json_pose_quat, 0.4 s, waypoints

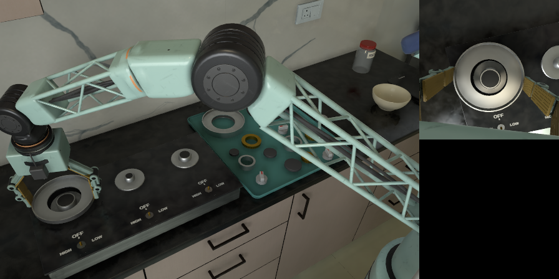R 680 750 956, 11 -4 -99, -35 -94 0, 169. Camera -103 714 1737, 66 -37 -65, -50 -87 -1
{"arm": {"position": [0.680, 0.750, 0.956], "rotation": [0.010, 0.983, -0.176, 0.059], "gripper": 0.169}}

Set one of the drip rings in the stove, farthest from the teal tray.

{"arm": {"position": [0.679, 0.749, 0.951], "rotation": [0.011, 0.983, -0.176, 0.058], "gripper": 0.159}}
